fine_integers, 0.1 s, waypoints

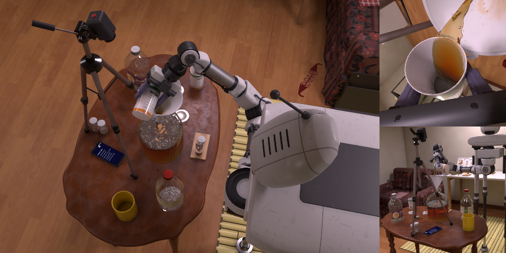R 621 -270 462, 56 49 -67, -77 0 -64, 65. Base. Camera 320 482 1639, 10 -50 -86, -98 -20 0
62149,-27038,46197,-17836,14746,-1678,6512,0,0,0

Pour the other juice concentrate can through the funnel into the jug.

62054,-27274,46307,-17154,14556,-1107,5533,2,9,4
